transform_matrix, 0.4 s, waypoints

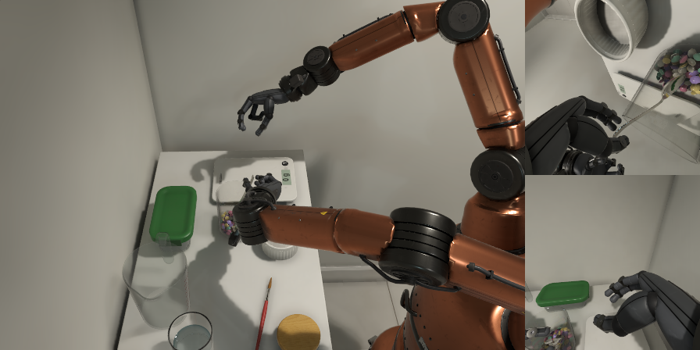R 566 -339 207, 38 60 -71, 85 -53 0, 30, tips 12 18 104, 20 60 105, 5 61 105, -8 34 55. L 563 -234 134, 47 -86 -19, 85 38 38, 18, tips 13 -24 104, 20 -55 105, 5 -54 106, -8 -34 56. Camera 561 525 851, -2 -74 -68, -100 3 0
right matrix: 0.377 0.847 0.375 0.566 0.596 -0.532 0.601 -0.339 0.709 -0.003 -0.705 0.207; gripper: 0.030; thumb: 0.012 0.018 0.104; index: 0.020 0.060 0.105; middle: 0.005 0.061 0.105; ring: -0.008 0.034 0.055
left matrix: 0.252 0.845 0.472 0.563 0.337 0.380 -0.861 -0.234 -0.907 0.376 -0.189 0.134; gripper: 0.018; thumb: 0.013 -0.024 0.104; index: 0.020 -0.055 0.105; middle: 0.005 -0.054 0.106; ring: -0.008 -0.034 0.056

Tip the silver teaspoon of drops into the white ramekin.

right thumb: 0.012 0.018 0.105
left matrix: 0.252 0.845 0.472 0.564 0.337 0.380 -0.861 -0.234 -0.907 0.376 -0.189 0.134; gripper: 0.007; thumb: 0.013 -0.030 0.104; index: 0.020 -0.049 0.105; middle: 0.005 -0.046 0.105
